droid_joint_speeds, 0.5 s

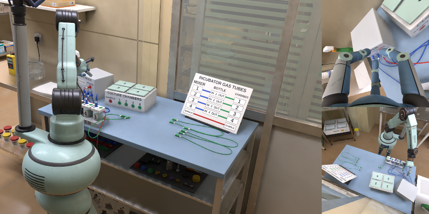R joints -43 27 108 78 -27 117, 533 360 207, 76 14 -64, -60 -22 -77, 26, tips 0 -21 146, 18 10 147, -18 10 146. Torso joints 314. Base. Camera -963 -969 897, 80 43 -42, 49 -87 5

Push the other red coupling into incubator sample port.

[0.78, -0.47, 0.46, -0.33, 1.04, -0.65, 0.82, 0.000, 0.000, 0.000, 0.000, 0.000, 0.000, 0.000, 0.000, 0.000, 0.000, 0.000, 0.000, 0.000]
